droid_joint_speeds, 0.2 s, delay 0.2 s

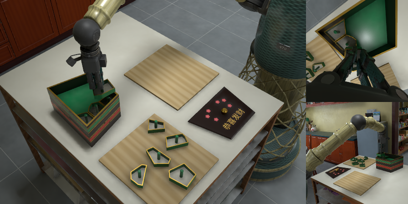R joints 133 33 21 70 -40 -72 60, 879 -471 201, -1 0 -100, -81 -58 1, 11. Torso joints 568. Base. Camera 1444 212 1049, -54 -40 -74, -60 80 0

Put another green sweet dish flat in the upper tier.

[-0.05, 0.10, 0.05, -0.07, -0.09, -0.04, -0.27, 1.00, -0.004, 0.000, 0.000, 0.00]
